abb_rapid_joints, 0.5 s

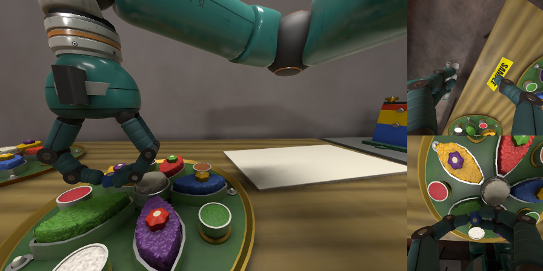R joints 107 30 -67 109 -93 97 17, 375 50 66, 0 0 -100, -9 -100 0, 15, tips 0 -18 130, 12 13 130, -12 14 131. L joints 105 131 -76 130 -70 86 33, 304 443 153, 0 1 -100, 99 17 0, 70, tips 0 44 145, 12 -43 146, -12 -43 147. Torso joints 392. Base. Camera 187 -24 168, 94 -26 -23, -26 -96 0
T_ROB_R: MoveAbsJ [107.3,29.9,-67.3,109.5,-93.1,96.8,16.8], vmax, fine, tool0;
T_ROB_R: g_MoveTo 14.8;
T_ROB_R: Set_thumb [0.0,-18.5,129.8];
T_ROB_R: Set_index [11.5,13.2,130.3];
T_ROB_R: Set_middle [-11.5,13.7,130.8];
T_ROB_L: MoveAbsJ [104.8,131.3,-75.7,130.1,-69.5,85.6,33.3], vmax, fine, tool0;
T_ROB_L: g_MoveTo 69.5;
T_ROB_L: Set_thumb [0.0,43.7,145.5];
T_ROB_L: Set_index [11.5,-42.7,146.5];
T_ROB_L: Set_middle [-11.5,-43.0,146.9];
Set_torso [391.8];
Set_base [0.0,0.0,0.0];

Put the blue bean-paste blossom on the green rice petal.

T_ROB_R: MoveAbsJ [107.8,23.9,-69.3,105.2,-95.2,95.6,18.1], vmax, fine, tool0;
T_ROB_R: g_MoveTo 12.0;
T_ROB_R: Set_thumb [0.0,-17.3,129.5];
T_ROB_R: Set_index [11.5,12.2,130.6];
T_ROB_R: Set_middle [-11.5,12.0,130.0];
T_ROB_L: MoveAbsJ [104.8,131.4,-75.7,130.1,-69.5,85.6,33.2], vmax, fine, tool0;
T_ROB_L: g_MoveTo 69.8;
T_ROB_L: Set_thumb [0.0,43.7,145.4];
T_ROB_L: Set_middle [-11.5,-43.7,146.8];
